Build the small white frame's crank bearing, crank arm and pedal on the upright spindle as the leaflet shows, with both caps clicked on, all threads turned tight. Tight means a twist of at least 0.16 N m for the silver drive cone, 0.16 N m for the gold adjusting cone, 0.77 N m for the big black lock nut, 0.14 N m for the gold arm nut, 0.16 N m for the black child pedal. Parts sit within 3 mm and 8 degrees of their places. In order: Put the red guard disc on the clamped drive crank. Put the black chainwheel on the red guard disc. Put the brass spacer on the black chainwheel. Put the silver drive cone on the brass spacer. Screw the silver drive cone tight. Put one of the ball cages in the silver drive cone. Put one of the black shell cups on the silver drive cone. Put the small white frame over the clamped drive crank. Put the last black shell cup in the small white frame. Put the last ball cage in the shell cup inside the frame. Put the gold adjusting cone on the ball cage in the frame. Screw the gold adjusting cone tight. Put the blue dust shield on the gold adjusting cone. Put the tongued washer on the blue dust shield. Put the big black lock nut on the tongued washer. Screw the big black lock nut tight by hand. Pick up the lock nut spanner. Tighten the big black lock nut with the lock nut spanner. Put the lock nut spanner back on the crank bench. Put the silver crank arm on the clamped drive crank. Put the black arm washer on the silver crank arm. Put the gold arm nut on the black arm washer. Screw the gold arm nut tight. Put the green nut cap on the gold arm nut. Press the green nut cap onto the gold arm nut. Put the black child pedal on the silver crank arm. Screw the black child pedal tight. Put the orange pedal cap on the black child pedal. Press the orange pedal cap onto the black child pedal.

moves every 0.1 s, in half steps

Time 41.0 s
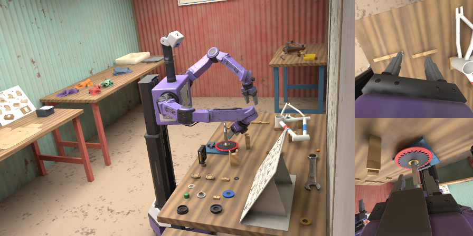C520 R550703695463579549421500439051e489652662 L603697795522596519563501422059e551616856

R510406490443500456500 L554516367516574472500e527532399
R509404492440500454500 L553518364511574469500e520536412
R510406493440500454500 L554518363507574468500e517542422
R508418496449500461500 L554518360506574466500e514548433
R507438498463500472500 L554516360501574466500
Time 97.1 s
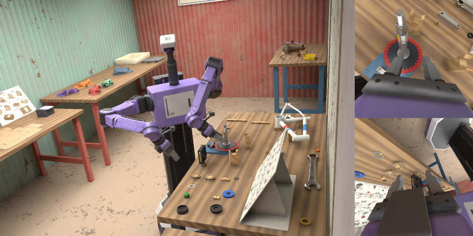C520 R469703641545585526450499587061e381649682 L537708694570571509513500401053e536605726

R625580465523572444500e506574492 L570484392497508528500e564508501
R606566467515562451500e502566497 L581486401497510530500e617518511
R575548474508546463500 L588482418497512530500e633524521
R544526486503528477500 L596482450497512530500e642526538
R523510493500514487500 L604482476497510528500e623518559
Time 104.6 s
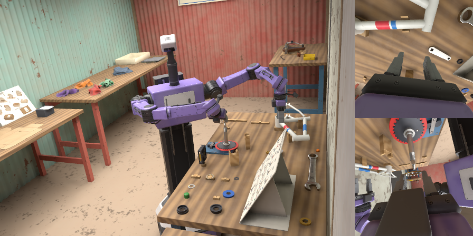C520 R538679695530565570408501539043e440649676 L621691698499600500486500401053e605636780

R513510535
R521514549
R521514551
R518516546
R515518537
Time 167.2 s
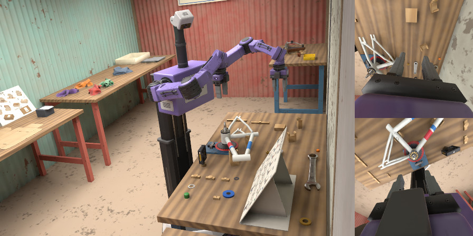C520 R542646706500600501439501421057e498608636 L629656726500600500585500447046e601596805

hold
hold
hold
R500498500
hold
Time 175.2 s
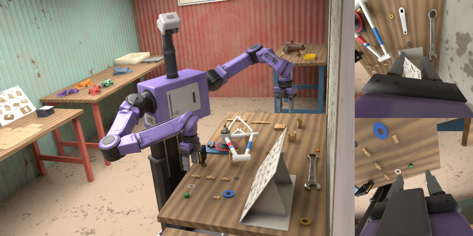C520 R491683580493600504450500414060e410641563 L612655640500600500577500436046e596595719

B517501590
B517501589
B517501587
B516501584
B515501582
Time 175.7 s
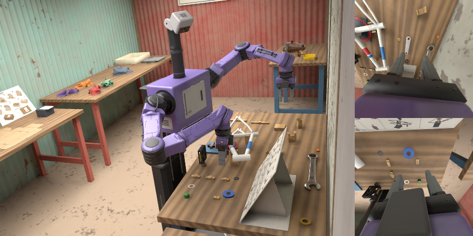C520 R524683584492600502476500403060e455641544 L623655675500600500592500460046e584595749

R499498502 B515501579
B515501575
B514501571
B512501566
B512501561
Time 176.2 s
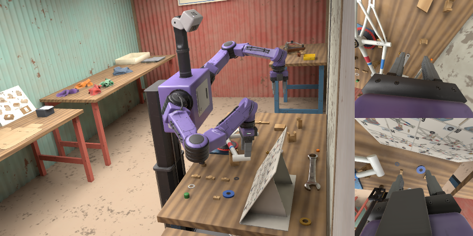C520 R554683598492600500504500400060e496641540 L624655714500600500599500488046e567595772

L498498499 B511501556
R498500499 B510501551
B509501545
B508501538
B506501532
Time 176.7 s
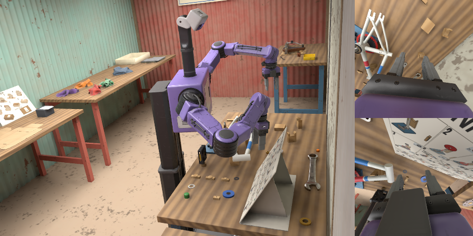C520 R570683610492600498521500402060e524641543 L619655736500600500600500505046e552595784

B505501526
L498500499 B504501520
R498500499 L500500497 B503501514
R500500497 L502500497 B502500508
hold
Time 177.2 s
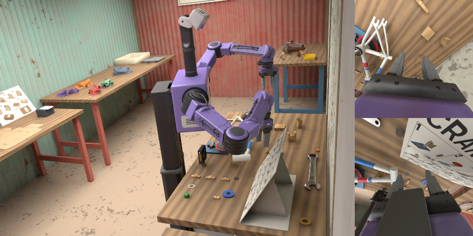C520 R575683614492600498527500404060e535641545 L617655743500600500599500511046e546594788

hold
hold
hold
hold
hold
R502484491
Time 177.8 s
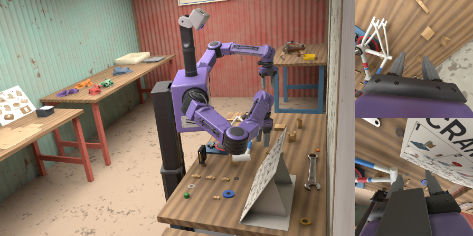C520 R575683614492600498527500404060e535641545 L617655743500600500599500511046e546594787

R503464480500498500500
R506428462499494502500
R509400449499492504500e487440477
R513384434499490504500e483434479
R514386425499490504500e474430478
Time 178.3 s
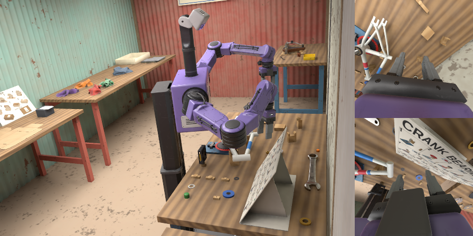C520 R577666605491600497531500405060e532630541 L617655743500600500599500511046e546594787

R517400412498490503500e465430476
R519418399498490503500e457440480 Le499502502
R521442383498490503500e449456481
R524464373498488503500e448468483
R526484364498490503500e453478486
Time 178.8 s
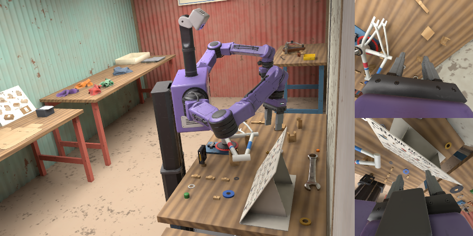C520 R581649581489599495539500408060e522618537 L617655743500600500599500511046e546595788

R527498359498490503500e463494489
R527512362496490505500e473508492
R524528370496490505500
R523544384496490502500
R521558397496490502500
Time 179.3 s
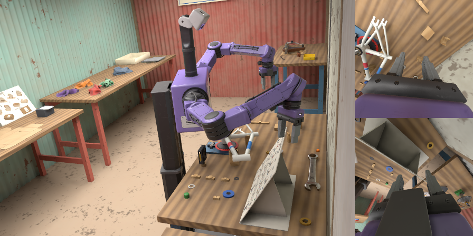C520 R587651553486599494546501411060e516619535 L617655743500600500599500511046e546595788

R517576412496490502500
R514592425496490502500
R512610439496490502500
R510620447496490502500e503532502
R510628454496490502500e505536504
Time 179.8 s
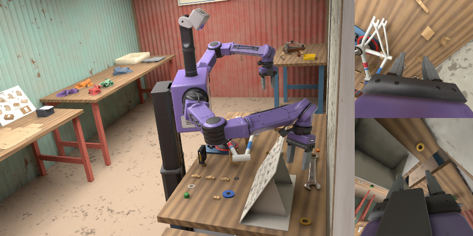C520 R590673534484598491553501415060e515624535 L617655743500600500599500511046e546595788

R510632457496490502500e511536506
R509630462497490500500e512534507
R508622463497490500500e518536509
R506596472497492500500
R505568481497494500500
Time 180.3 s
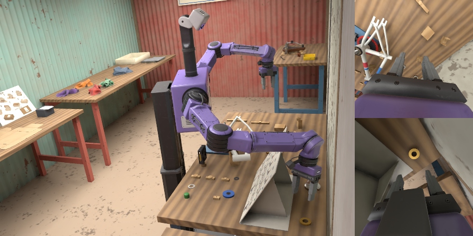C520 R592701524483598488559501419060e519632536 L617655742500600500599500511046e546595788

R502536491
hold
hold
hold
hold
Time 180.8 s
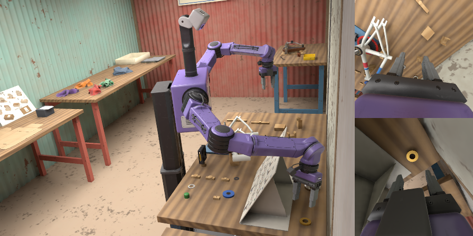C520 R592705523483598487560500420060e520634537 L617655743500600500599500511046e546595787

hold
R502500501e503490500
Re504476498
Re507466498
Re511466499
Re508466499
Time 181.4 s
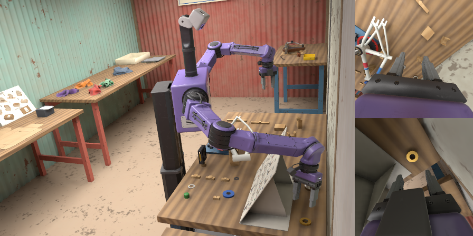C520 R593705523483598487560500420060e521629537 L617655743500600500599500511046e546594788

Re510466500
R500500500e510464500
Re513464503
Re516462505 Le500498500
Re518458509
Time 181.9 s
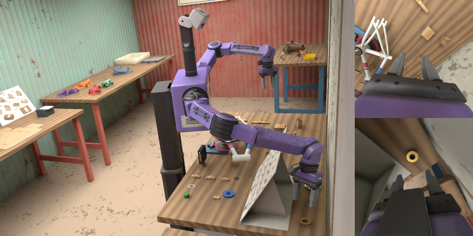C520 R593705524483598487560500420060e524620537 L617655742500600500599500511046e546594788

Re520454510
R499500502e523454513
Re525450517
Re530452520
Re533450526
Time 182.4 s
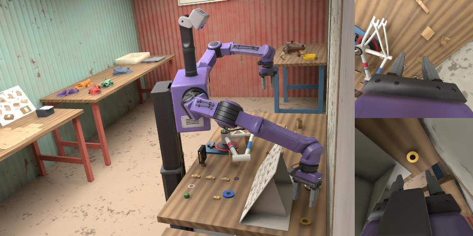C520 R593706524483598487560500420060e530610540 L617655743500600500599500511046e546594787

Re537450531
Re542450537
Re544454541
Re548458546
Re548464549
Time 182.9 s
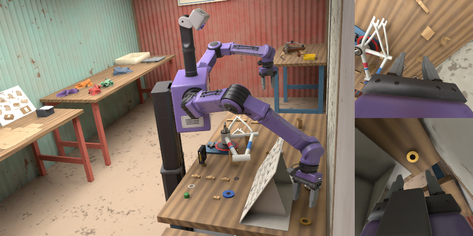C520 R592706524483598487560500420060e539599549 L617655743500600500599500511046e546594787

Re547470551
Re532480537
hold
hold
hold
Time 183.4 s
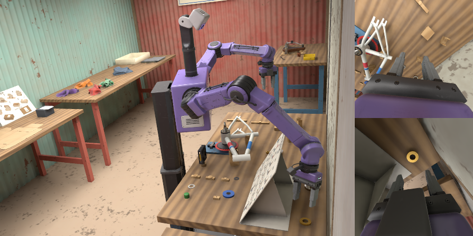C520 R593705524483598487560499420060e546594556 L617655743500600500599500511046e546594787

R498510499
R498524499
R500546500
R501564498
R501576498503498500500
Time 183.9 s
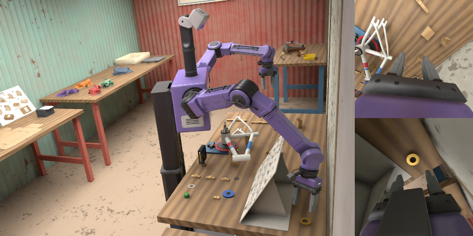C520 R593713523483598487560500420060e548600556 L617655743500600500599500511046e546594787

R500578497
R498568499
R500556500
R500540500
R502528501
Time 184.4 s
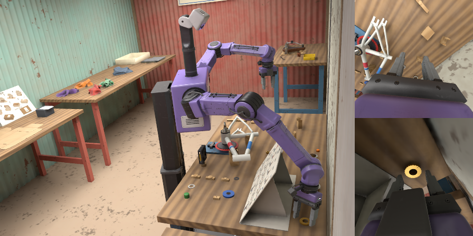C520 R592728523483598488561501421060e552612556 L617655742500600500599500511046e546594787

hold
hold
hold
R498500499500500500460
R500500500500500500460
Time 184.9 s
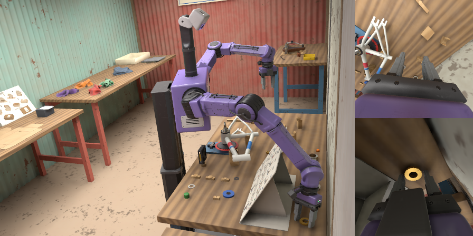C520 R593729523483598488561501421041e552613556 L617655743500600500599500511046e546594787

R500500500500500500460
R500500500500500500490
R500500500500500500490
R500500500500500500490
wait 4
R500490500
R500474500
R500450500
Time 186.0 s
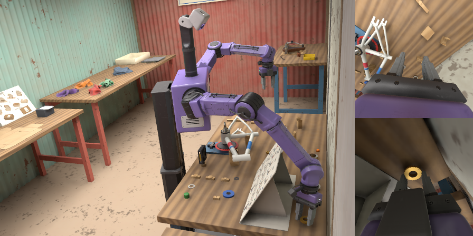C520 R593728523484598488561501421040e552612556 L617655742500600500599500511046e546594787

R500430500
R499416502
R501412506499498502500
R506416525499488502500
R518426549500474500500
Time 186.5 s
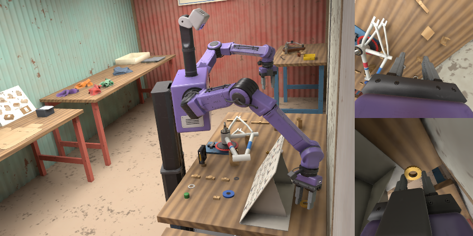C520 R593710524484598487563500422040e547597556 L617655742500600500599500511046e546594787

R530438583500454500500
R541448612500440500500
R546454631499430502500e506450545
R548456635500428503500e507458543
R548456635502428501500
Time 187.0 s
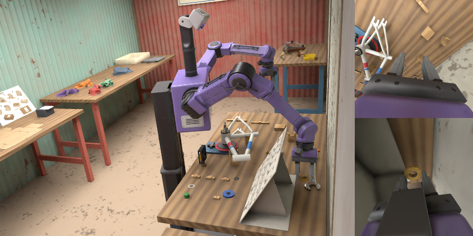C520 R603696552492598480593500464040e548584566 L617655743500600500599500511046e546594787

R548456635502428501500
R548456635501428498500
R548456638500426500500
R548456638501426498500
R548456638500428500500e513494533
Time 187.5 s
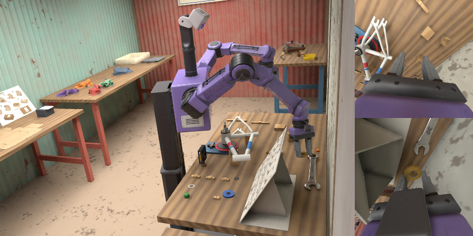C520 R614686584504598479597500523040e551577577 L617655743500600500599500511046e546594787

R548456635500428500500e515500529
R545458635502428501500
R533464631503428500500
R518470627501430498500
R498476622501432498500
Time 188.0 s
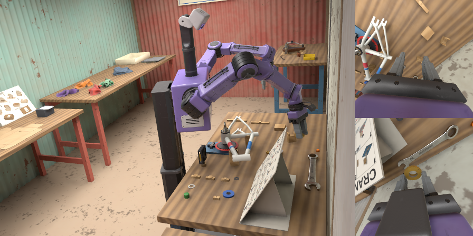C520 R622677615515598485569501573040e554578584 L617655743500600500599500511046e546594787

R480484615500434500500
R459494607502436501500
R442502599502438501500e497496508
R426508594501438498500e496494505
R418510591500440500500
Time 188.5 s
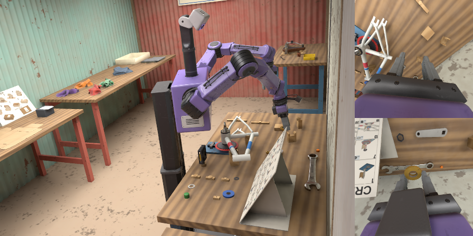C520 R610677639521598494524501597040e555576589 L617655743500600500599500511046e546594787

R416512587500442500500
R420512582502446501500
R437510565502456501500
R457506543502470501500
R479504521
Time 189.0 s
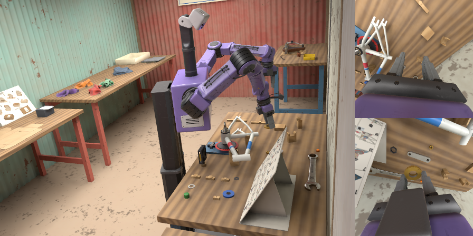C520 R596679654521598502488500599040e555575592 L617655743500600500599500511046e546594787

R492502507500494500500
hold
R500498500500500500500
R500498500
B499500501
B495500508
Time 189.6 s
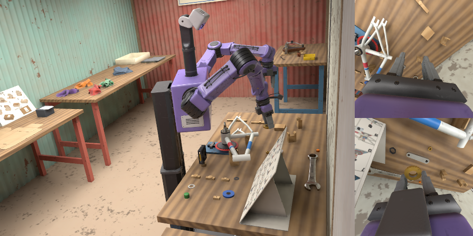C520 R595679655521598502487500599040e555575593 L617655743500600500599500511046e546594788

B487500521
L496498502 B477499536
R492496504 L491496506 B468499549
L487496507 B461498559
R492496504 B455497568
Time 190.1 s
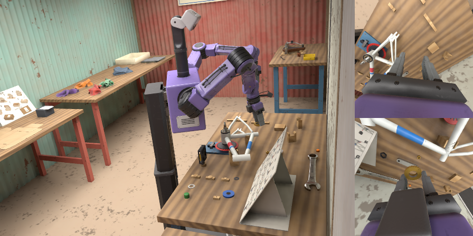C520 R583680671520598505473500596040e552575603 L592655761500600500597500525046e516594795

R497498500 B452497573
B451497573
L500498497 B453497571
B456497568
B461498559
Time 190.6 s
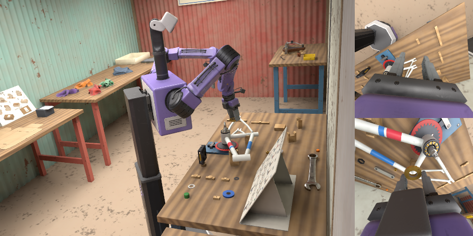C520 R553679696518598510449500586040e542575622 L538655785500600500587500550046e455595797

B467498548
L505500496 B476499535
L508500496 B486499521
R507502498 L510502497
L513504500
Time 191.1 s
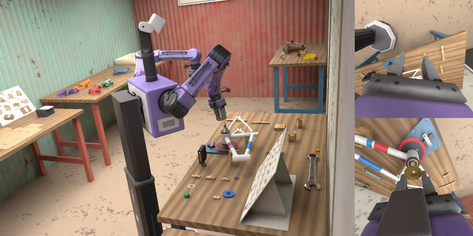C520 R538679703517598513439501579040e535575629 L513654789500600500580500559046e430594793

hold
R501500498
hold
hold
hold
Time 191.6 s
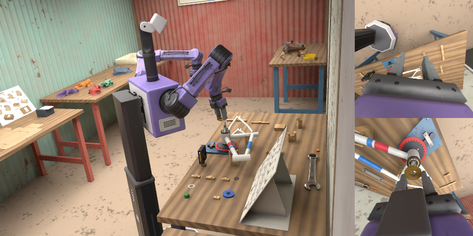C520 R539679703517598513439500579040e536575629 L514655790500600500581500559046e431594793

hold
R517510511
R530518520
R532524524
R525528519
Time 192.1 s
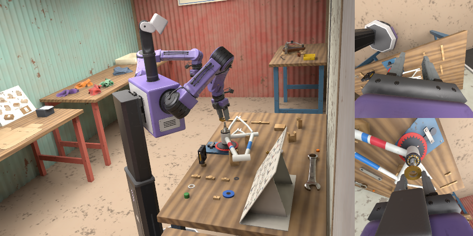C520 R543682706517598512439500579040e537578631 L514655790500600500581500559046e431594793

R517532511
R509534504
R500536500
R498534499
R498532499
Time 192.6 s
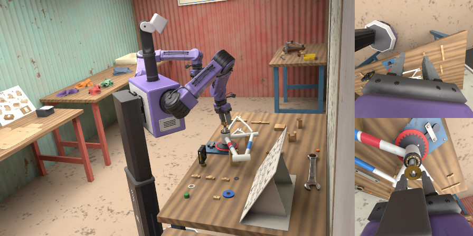C520 R545690707517598512439500579040e539583636 L514655790500600500581500559046e431594793

R500528500
R500526500
R500526500
R500530500
R502528501
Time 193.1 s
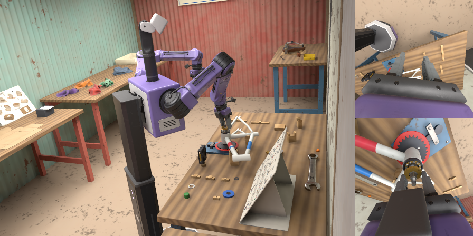C520 R545696707517598513439500579040e539586639 L514655789500600500581500559046e431594793

R503520500
hold
hold
R503502500500508500500e503504500
R504502498500520500500
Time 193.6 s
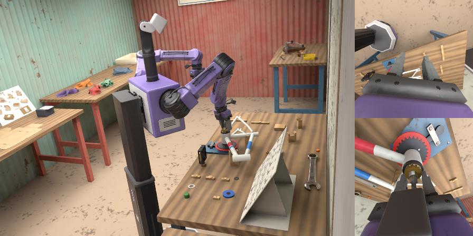C520 R545699707517598513440500580040e540587640 L514655790500600500581500559046e431594793

R505502496500538500500
R506502495500554500500
R505502494500566500500
R505502494500570500500
R503502492500572500500
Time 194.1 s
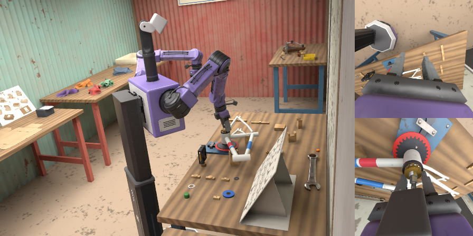C520 R546699706520598505478500597040e535584646 L514655790500600500581500559046e431594793

R503502492500574500500
R502502491500572500500
R500502493500568500500
R502502494500552500500
R501502496500536500500e493502510
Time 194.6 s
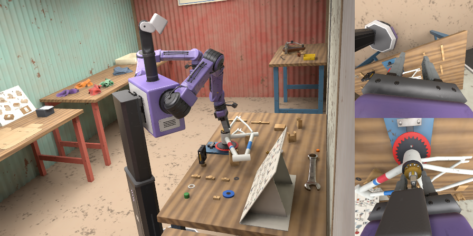C520 R546699704520598494527500596040e529582652 L514655790500600500581500559046e431594793

R501502498500520500500
hold
hold
hold
R503502500500500500513
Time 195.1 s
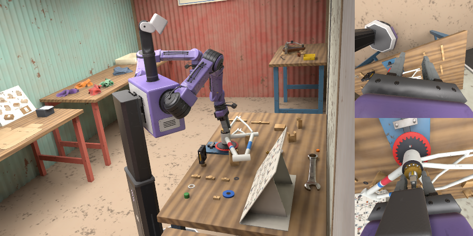C520 R546699704519598492538500592040e529582653 L514655789500600500581500559046e431594793

hold
hold
hold
R497498500500498500500
R497498500500486500500
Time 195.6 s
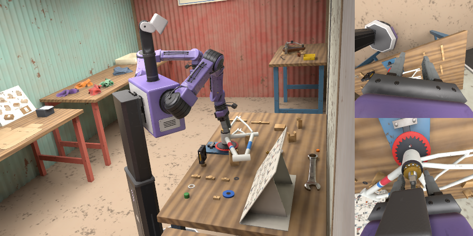C520 R546699704519598492537500593053e529583652 L514655790500600500581500559046e431594793

R497500500500470503500
R497500500501442506500
R497500500501418508500
R497500500501400508500
R497502500498392509500
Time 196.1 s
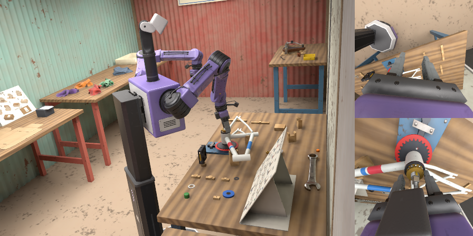C520 R545699704515599503481500598053e535584645 L514655790500600500581500559046e431594793

R496502502497388508500e559544437
R494502501494388508500
R494500498494388508500
R496500499492388507500
R496502499491388506500
